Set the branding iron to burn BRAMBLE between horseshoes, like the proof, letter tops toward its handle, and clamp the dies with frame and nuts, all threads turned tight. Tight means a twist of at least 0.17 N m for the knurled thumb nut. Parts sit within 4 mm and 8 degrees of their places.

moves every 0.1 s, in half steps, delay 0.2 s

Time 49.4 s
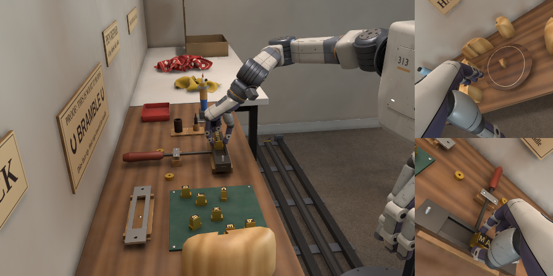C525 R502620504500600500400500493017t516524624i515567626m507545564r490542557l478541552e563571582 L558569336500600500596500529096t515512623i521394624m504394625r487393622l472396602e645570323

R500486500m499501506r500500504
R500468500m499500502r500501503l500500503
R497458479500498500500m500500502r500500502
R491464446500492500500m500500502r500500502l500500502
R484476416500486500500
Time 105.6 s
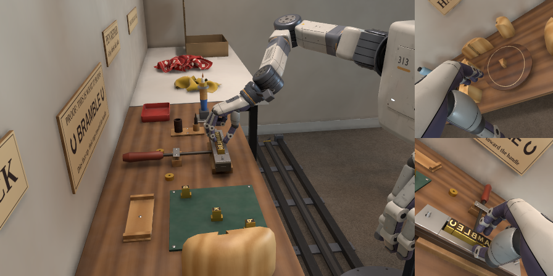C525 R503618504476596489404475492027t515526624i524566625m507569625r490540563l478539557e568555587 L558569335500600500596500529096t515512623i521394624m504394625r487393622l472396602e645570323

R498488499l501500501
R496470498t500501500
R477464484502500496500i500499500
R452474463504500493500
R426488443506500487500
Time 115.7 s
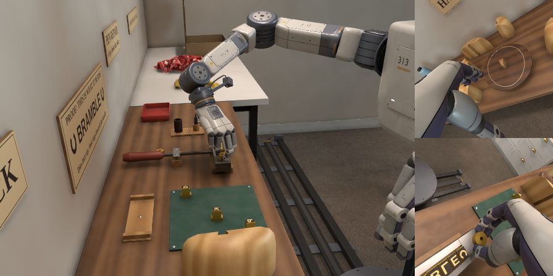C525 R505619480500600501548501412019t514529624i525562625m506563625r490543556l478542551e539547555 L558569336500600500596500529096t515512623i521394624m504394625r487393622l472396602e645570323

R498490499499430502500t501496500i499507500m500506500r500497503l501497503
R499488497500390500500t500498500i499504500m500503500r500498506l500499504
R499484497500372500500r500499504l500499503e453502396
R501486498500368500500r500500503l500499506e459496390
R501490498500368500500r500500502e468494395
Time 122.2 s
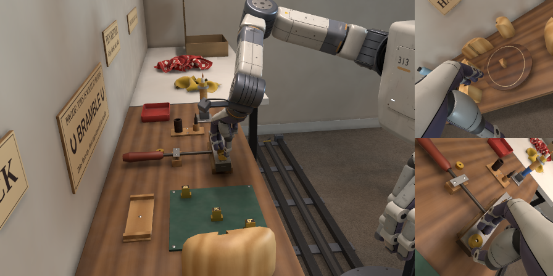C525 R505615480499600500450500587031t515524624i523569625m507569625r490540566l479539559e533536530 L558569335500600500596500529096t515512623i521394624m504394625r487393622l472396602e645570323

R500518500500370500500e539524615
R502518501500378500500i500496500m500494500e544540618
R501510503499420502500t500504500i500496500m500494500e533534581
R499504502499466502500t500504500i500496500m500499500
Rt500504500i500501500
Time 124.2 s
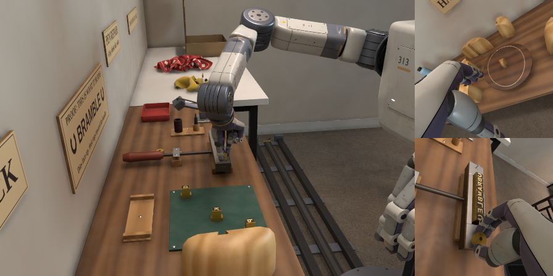C525 R505619480499600500542500591017t514530624i523562625m506562625r490540557l479540552e531543523 L558569335500600500596500529096t515512623i521394624m504394625r487393622l472396602e645570323

R499502502498630499500
R499502502497630501500e508510564
R499502502499632502500e517510587
R501500503499632502500
R501502503498630499500
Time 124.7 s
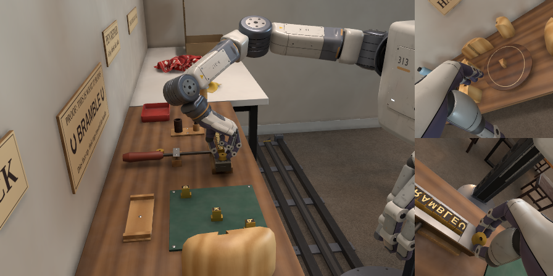C525 R505619480499600500600501503017t515530624i523563625m506562625r490542556l478542551e531549530 L558569335500600500596500529096t515512623i521394624m504394625r487393622l472396602e645570323

R501500503497628501500t501508498i500497499m500497499
R501500503499630502500t501500500i500501500m500499500
R501500503497604501500t500498500i500502500m500502500
R501498503497554501500t501496500i500504500m500504500
R500494500499490502500t501494500i500506500m500507499r500499502l500499501
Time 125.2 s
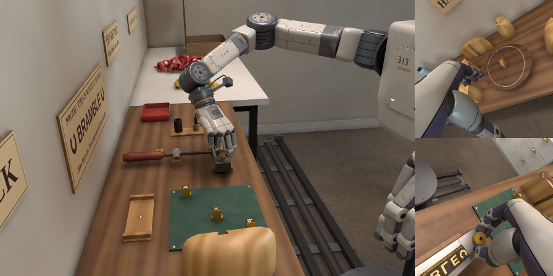C525 R504619480500600501548501412019t514529624i524564625m506563626r490542556l478542551e539548555 L558569336500600500596500529096t515512623i521394624m504394625r487393622l472396602e645570323

R500492500499428502500m500506499r500499504l500499504
R499488497500388500500t500498500l500499503e454504412
R499486497500374500500m500501500r500499506l501499505
R499486497500370500500l500500503
R500492500500368500500r500499505l500500503
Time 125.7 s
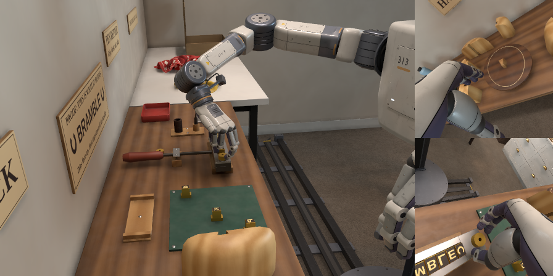C525 R504617480500600500577500436032t515523624i524570625m506571625r490541560l478540554e538549552 L558569336500600500596500529096t515512623i521394624m504394625r487393622l472396602e645570323

R502496501502366501500m500499500r500500502l500500502
R500500500502366501500r500500502e485486419
R501500498502368501500e494466432
R501500498502368501500l501499501e500454446
R500498500502368501500
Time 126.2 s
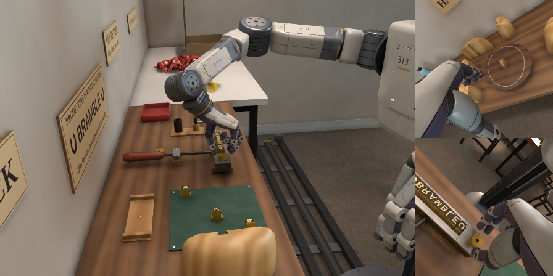C525 R505616480500600499592501540031t515524624i524570625m506570625r490540566l478540558e531548530 L558569336500600500596500529096t515512623i521394624m504394625r487393622l472396602e645570323

R499498502502370501500
R499500502502370501500e510462512
R499500502502370501500
R500500500502370501500
R501500498501370498500
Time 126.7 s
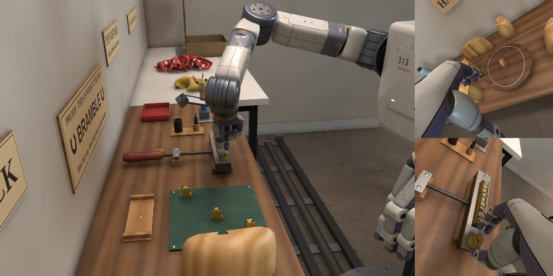C525 R504616480499600500504500600031t515524624i524570625m506569625r490540566l479539559e532539524 L558569336500600500596500529096t515512623i521394624m504394625r487393622l472396602e645570323

R501504498500370500500
R500510500500370500500
R502514501500372500500t500505500i500495500m500496500e533520613
R501516503500370500500e542536622
R499514502499398502500t500505500i500495500m500496500e540534600
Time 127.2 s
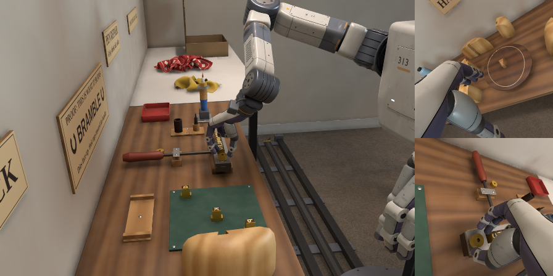C525 R505617480500600500412500547031t515524624i524570625m506569625r490540566l479539559e537533540 L558569335500600500596500529096t515512623i521394624m504394625r487393622l472396602e645570323

R499506502499446502500t500504500i500495500m500496500
Rt500504500i500495500m500496500
R498500499500498500500t500499500i500499500m500496500
Rt500503499i499497499m500499499
Rt501509497i499496498m500497498r500500498l500500499
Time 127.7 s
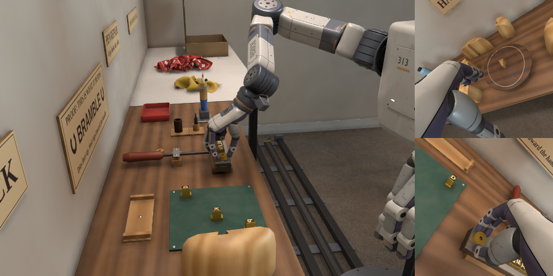C525 R505619480500600500400500491019t515529625i524564626m506564625r490540566l479539559e543538558 L558569335500600500596500529096t515512623i521394624m504394625r487393622l472396602e645570323

R500502500500510500500t501512497i499495498r500500497l500500497
R500502500500550500500l501500497
R498500499498596499500i499494499m500496499r500500497
R498500499500624500500r500500497l501501498e451502395
R498500499500628500500t502511497l500500498
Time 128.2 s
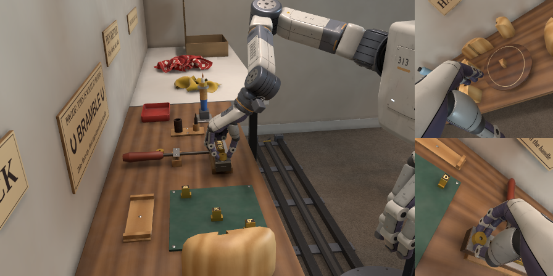C525 R505619480500600500401500512018t515530624i524563625m506563625r490540563l479539557e542538556 L559568336500600500596500529096t515512623i521394624m504394625r487393622l472396602e645570323

R499500502502630501500t503513496i499494498m499495498r500500497l500500498
R499502502500630500500t503514496r500500497l500500498e474522413
R499502502501632498500i499494498l500501498e483508422
R499502502501630498500r500501498l500501498e489504437
R499500502501632498500r499501498e494502450
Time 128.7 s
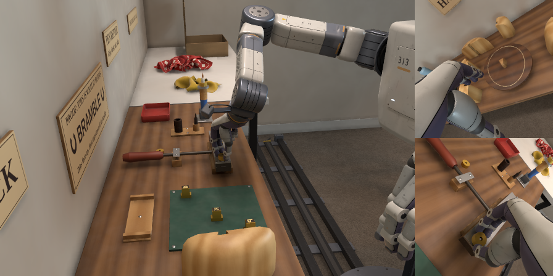C525 R505619480499600499465500594017t514530624i524562625m506562624r491540559l479540553e532542533 L558569335500600500596500529096t515512623i521394624m504394625r487393622l472396602e645570323

R499500502500632500500
R499500502500630500500r499501499l500501499e496520494
R501500503498630499500
R499500502498630499500
R501502503498630499500r500501499
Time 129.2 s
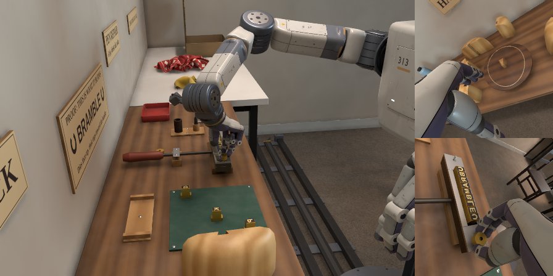C525 R505619480499600500569500572017t514530624i524562625m506562624r490541557l478541552e530544522 L558569335500600500596500529096t515512623i521394624m504394625r487393622l472396602e645570323

R501502503500630500500
R501500503499630502500
R501500503497632501500
R501500503497632501500t503511497i499495499m500497499r500501500
R501500503497632501500t501504499i500498499m500499499
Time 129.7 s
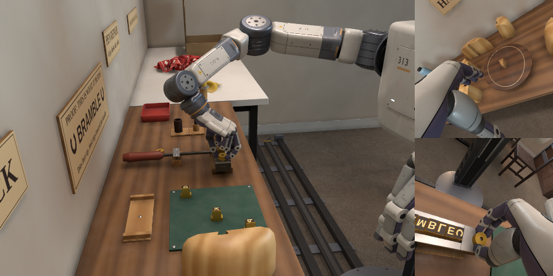C525 R505619480499600501596501471017t514530624i524562625m506562624r490542556l478541551e532549536 L558569335500600500596500529096t515512623i521394624m504394625r487393622l472396602e645570323

R500500500497622501500t500499500i500501500m500501500r500499500
R500498500497580501500t500496500i500503500m500503500r500499500e539480564
R500494500497526501500t501495500i500505500m500504500
R498492499499458502500t502495500i500507500m500505500r500500503l500500503
R498492499500406500500t501497500i500504500r500499504l500499503
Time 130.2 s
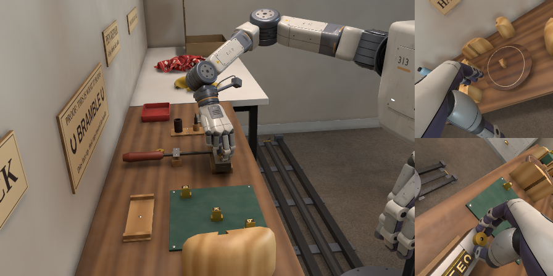C525 R505619480500600500536500407022t513528624i524564625m506565625r490542556l478541551e542546560 L559568336500600500596500529096t515512623i521394624m504394625r487393622l472396602e645570323

R498488499500378500500r500499507l501498506
R501486498500370500500
R501488498500370500500r500500504l500500503e465498395
R501494498500368500500r500500502l500500502e471492396
R500498500502368501500r500500502l500500502
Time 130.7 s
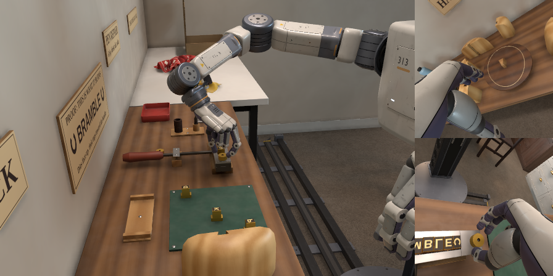C525 R505616480499600500593500464030t515524624i524569625m506570625r490540563l479539557e535548544 L558569336500600500596500529096t515512623i521394624m504394625r487393622l472396602e645570323

R500500500502370501500
R498500499502368501500
R498500499502368501500e502458456
R500498500502368501500
R500498500504370502500e510450494
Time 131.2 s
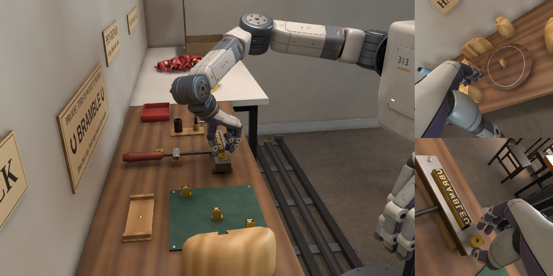C525 R505616480500600499573501568031t515524624i524569625m506570625r490540566l479539559e530546526 L558569336500600500596500529096t515512623i521394624m504394625r487393622l472396602e645570323

R500500500502370501500
R499500502502370501500
R501500503500370500500
R502500501500370500500
R500506500500372500500
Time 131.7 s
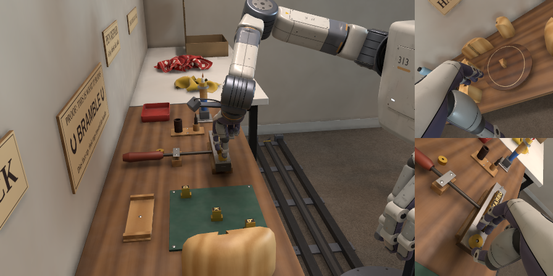C525 R504616480499600500470500596031t515524624i524569625m506570625r490540566l479539559e533535526 L558569335500600500596500529096t515512623i521394624m504394625r487393622l472396602e645570323

R500512500502372501500t500504500i500495500m501496500
R500518500500370500500e536538621
R500516500500378500500t500504500i500495500e542550622
R499510502499420502500t500504500i500495500m500496500
R499504502i500495500m500496500
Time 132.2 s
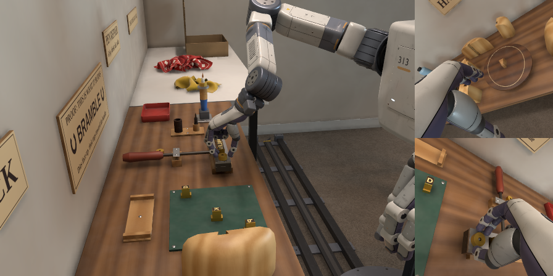C525 R505618480501600500401500516024t515527624i524565625m507566625r490540566l479539559e539534548 L558569335500600500596500529096t515512623i521394624m504394625r487393622l472396602e645570323

Rt500503501i499500500
Rt500499500i499498499m500501500
Rt501505499i499495499m500499500
R499502502500526500500t501510496i499492498m500496498r500500497l500500497
R498502499500574500500t501510497i499493498l501500497
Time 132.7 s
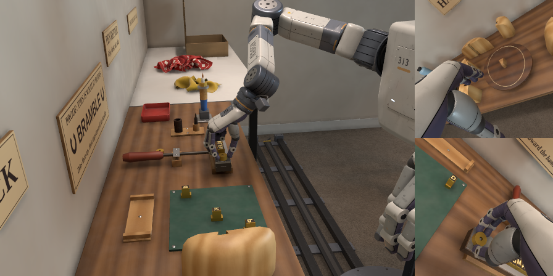C525 R505619480499600500400499491020t515529625i524564626m506564625r490540566l479539559e543539559 L558569335500600500596500529096t515512623i521394624m504394625r487393622l472396602e645570323

R498502499501612498500t501510497i499493498m500495498r500500497
R498500499500628500500m499496499r500500497l501501498e453504392
R500500500500630500500t502512497l501500498
R500500500500630500500t503513497i499493498m499495499r500500497l500500498
R500500500501630498500t503515496m500495498r500500497l500500498e478516418
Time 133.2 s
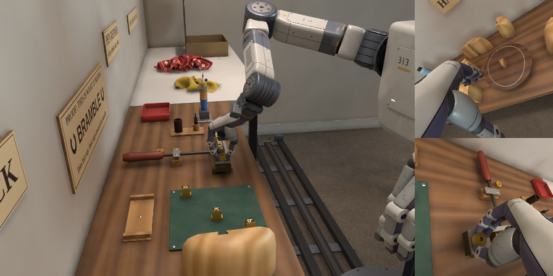C525 R505619480500600499421500561017t514530624i524561625m506562624r490540562l479540556e536540544 L558569335500600500596500529096t515512623i521394624m504394625r487393622l472396602e645570323

R500500500501630498500l500500498e486504428
R500500500500630500500i498493498r500501497l500501498e493492438
R500500500500630500500
R500500500500630500500e496518485
R499502502498630499500t503514496i498492498r499501499l500501499
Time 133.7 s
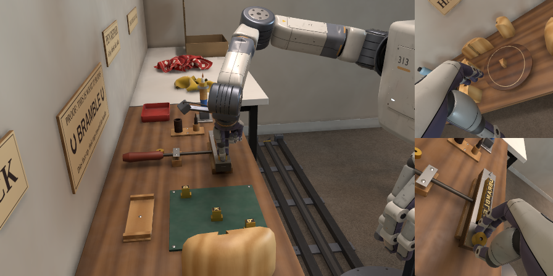C525 R505619480499600500521500598017t514530624i525561626m506562625r490541558l479540552e531542524 L558569335500600500596500529096t515512623i521394624m504394625r487393622l472396602e645570323

R499500502500630500500
R501500503500630500500
R502500501500628500500r500501499
R500502500497630501500
R500500500497630501500
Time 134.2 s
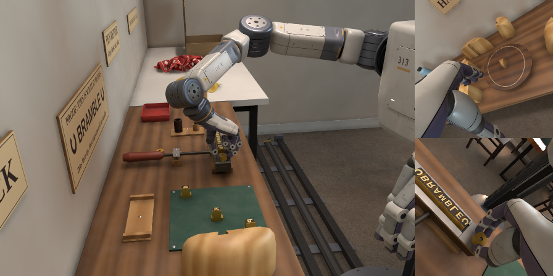C525 R505619480500600501597500525017t514530624i524561626m506562625r490542557l478542551e530548526 L558569335500600500596500529096t515512623i521394624m504394625r487393622l472396602e645570323

R501500503497630501500
R501500503499630502500t502507498i499496499m500497499
R500500500499630502500t501500500i500499500m500499500
R500498500497602501500t500498500i500502500m500502500
R502496501497554501500t500496500i500504500m500504500
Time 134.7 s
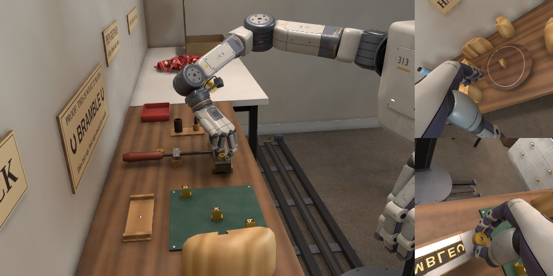C525 R505619480500600501565501424017t514530624i524562626m506563625r490542556l478542551e537549550 L558569335500600500596500529096t515512623i521394624m504394625r487393622l472396602e645570323

R500494500499490502500t500494500i500509499m500506500r500499502l500499501e499496497
R498492499499428502500t501495500i499508499m500506500r500497503l500499504
R499490497500388500500t501498500i500504499m500503500r500498506l500499503
R501488498500372500500l501499505e451506395
R501488498500370500500i500499500r500500503l501499504e459494390
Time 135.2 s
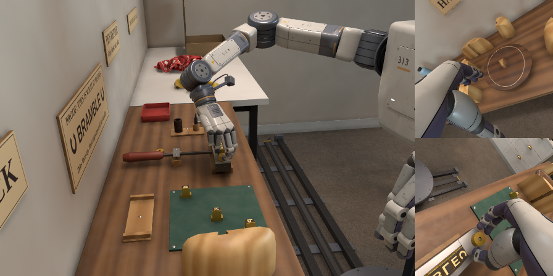C525 R504618480499600500561500421032t514524624i524571625m506570625r490540558l478540554e540548557 L558569336500600500596500529096t515512623i521394624m504394625r487393622l472396602e645570323

R501490498502368501500r500500502l501499504
R503496499503368499500r500500502
R500500500503368499500i500499500r500500502
R500502500503368499500r500500502l500500501
R500500500502368501500r500500502e500460451
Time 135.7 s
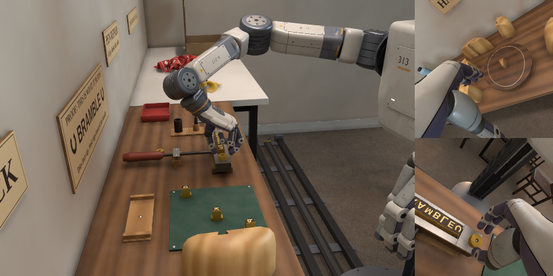C525 R505616480500600499598501519031t515524624i524570625m506570625r490540564l479539559e531548532 L558569335500600500596500529096t515512623i521394624m504394625r487393622l472396602e645570323

R500500500502368501500e507444468
R500498500502370501500
R502500501502370501500
R500500500502370501500
R499500502502370501500
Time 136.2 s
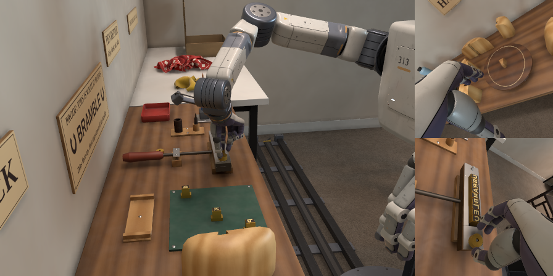C525 R505616480500600500526500597031t515524624i524569625m506570625r490540566l478539560e531539522 L558569335500600500596500529096t515512623i521394624m504394625r487393622l472396602e645570323

R500498500500370500500
R502502501500372500500
R502510501500372500500
R500516500500370500500t500504500i500496500m500496500e532522610
R500518500500370500500e541534619
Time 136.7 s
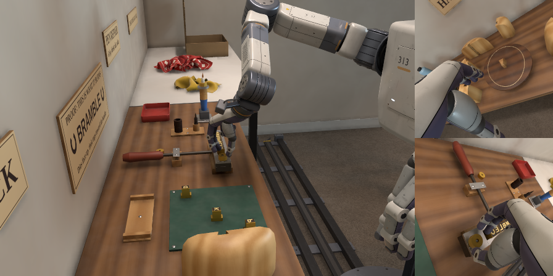C525 R505616480500600500425500566031t515524624i524569625m506570625r490540566l478539560e535533535 L558569335500600500596500529096t515512623i521394624m504394625r487393622l472396602e645570323

R499514502499396502500i500496500m500496500e540530596
R499506502499444502500t500504500i500496500m500496500e524514550
Ri500496500m500496500
Rt500503500i500496500m500496500
Rt501500500i500499500m500501500
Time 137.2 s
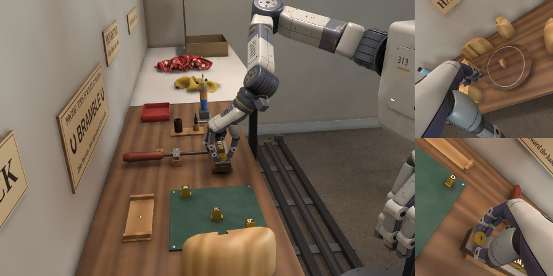C525 R505619480500600500400500491021t515529624i524564625m506564625r490540566l478539560e543537558 L558568336500600500596500529096t515512623i521394624m504394625r487393622l472396602e645570323

R499500502500510500500t501506499i499498499m500498499r500501499l500500499e496508496
R500502500500550500500t502511497i499496498m500496498r500500497l501500497e475524465
R500502500500596500500t502514496i499494498m500494498
R498502499500624500500t501509498i499496499m500497499r500500497
R498500499500630500500t501509498i499495499m500497499r500500497l501500498e458504392
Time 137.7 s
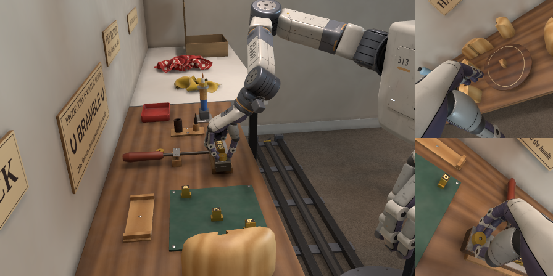C525 R505619480500600500401500512018t515530624i524563625m506563625r490540564l479539558e542539556 L559568336500600500596500529096t515512623i521394624m504394625r487393622l472396602e645570323

R498500499500632500500t502511497i499495499m500496499l501500498
R500500500502632501500t503513496i499494498r500500497l500500498e475510412
R500502500503630499500m500495498r500500497l500500498e484496416
R500502500501632498500t503514496i499493498m500494498l500500498e490494430
R497500501500632500500r500501498l500501498
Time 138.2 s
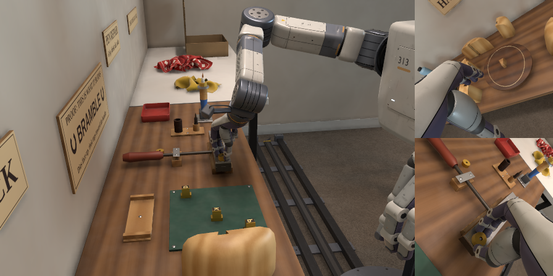C525 R505619480499600500465500594017t514530624i524563625m506562625r490540560l479539555e532543533 L558569335500600500596500529096t515512623i521394624m504394625r487393622l472396602e645570323

R499500502500630500500
R499500502500630500500
R499500502498630499500r500501499l500501499
R499500502498630499500e502522537
R499502502500630500500
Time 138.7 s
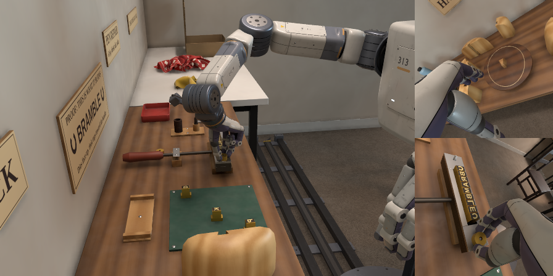C525 R505619480500600500569500572017t514530624i524562625m507562625r490541558l479540552e530546523 L558569335500600500596500529096t515512623i521394624m504394625r487393622l472396602e645570323

R501502503499630502500t503514496r499501499l500501499
R501500503499632502500
R501500503497632501500
R501500503497632501500t503511498i499495499m499496499r500501499
R501500503499630502500t501504499i500498499m500499499r501500500
